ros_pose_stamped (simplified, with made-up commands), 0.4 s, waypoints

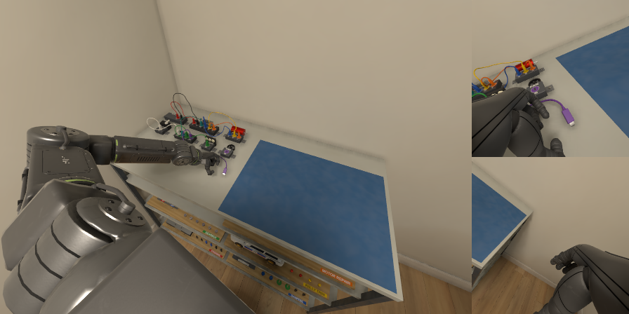R 344 -419 310, 0 0 -100, 100 1 0, 81, tips 13 -10 103, 18 89 104, 3 90 105, -11 90 102, -24 88 86. L 461 413 39, 9 -33 -94, -96 -26 0, 20, tips 13 -17 91, 14 -62 92, 6 -36 62, -8 -34 55, -18 -33 50. Base. Head 37 46. Camera 116 48 623, 56 42 -72, 60 -80 0
right_pose: {position: {x: 0.3438, y: -0.4191, z: 0.3098}, orientation: {x: 0.704, y: 0.710, z: 0.002, w: 0.002}}
right_gripper: {position: 0.0806}
right_thumb: {thumb_x: 0.0125, thumb_y: -0.0104, thumb_z: 0.1033}
right_index: {index_x: 0.0177, index_y: 0.0890, index_z: 0.1043}
right_middle: {middle_x: 0.0033, middle_y: 0.0896, middle_z: 0.1053}
right_ring: {ring_x: -0.0105, ring_y: 0.0899, ring_z: 0.1022}
right_little: {little_x: -0.0237, little_y: 0.0879, little_z: 0.0857}
left_pose: {position: {x: 0.4615, y: 0.4126, z: 0.0395}, orientation: {x: 0.782, y: -0.598, z: 0.138, w: 0.106}}
left_gripper: {position: 0.0198}
left_thumb: {thumb_x: 0.0133, thumb_y: -0.0167, thumb_z: 0.0909}
left_index: {index_x: 0.0135, index_y: -0.0621, index_z: 0.0919}
left_middle: {middle_x: 0.0057, middle_y: -0.0362, middle_z: 0.0623}
left_ring: {ring_x: -0.0082, ring_y: -0.0339, ring_z: 0.0551}
left_little: {little_x: -0.0179, little_y: -0.0329, little_z: 0.0503}
base: {forward: 0.0000, left: 0.0000, turn_left: 0.000}
head: {pan: 0.638, tilt: 0.799}

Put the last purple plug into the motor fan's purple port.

right_pose: {position: {x: 0.3439, y: -0.4191, z: 0.3097}, orientation: {x: 0.704, y: 0.710, z: 0.001, w: 0.001}}
right_thumb: {thumb_x: 0.0125, thumb_y: -0.0103, thumb_z: 0.1033}
right_index: {index_x: 0.0178, index_y: 0.0890, index_z: 0.1043}
right_ring: {ring_x: -0.0106, ring_y: 0.0899, ring_z: 0.1022}
left_pose: {position: {x: 0.4732, y: 0.4022, z: 0.0607}, orientation: {x: 0.617, y: -0.759, z: 0.117, w: 0.172}}
left_gripper: {position: 0.0199}
left_thumb: {thumb_x: 0.0134, thumb_y: -0.0167, thumb_z: 0.0909}
left_index: {index_x: 0.0135, index_y: -0.0621, index_z: 0.0920}
left_middle: {middle_x: 0.0057, middle_y: -0.0362, middle_z: 0.0624}
left_ring: {ring_x: -0.0082, ring_y: -0.0339, ring_z: 0.0545}
left_little: {little_x: -0.0177, little_y: -0.0329, little_z: 0.0504}
